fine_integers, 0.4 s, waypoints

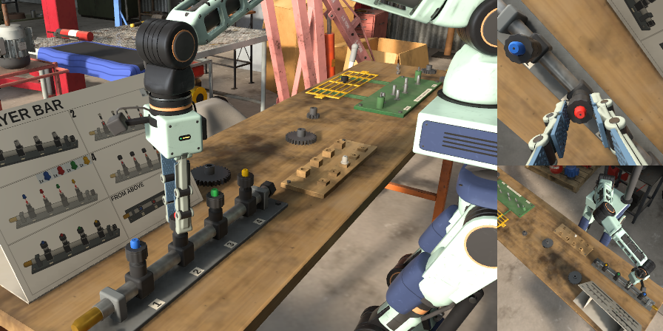R 374 519 110, -1 0 -100, 89 -46 -1, 31. Base. Camera -115 1066 528, 49 -77 -41, -84 -54 1
37417,51885,10981,-26861,-16250,102,3072,0,0,0

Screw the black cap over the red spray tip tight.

37472,51802,10980,-27477,-15176,102,1900,1,-3,-1
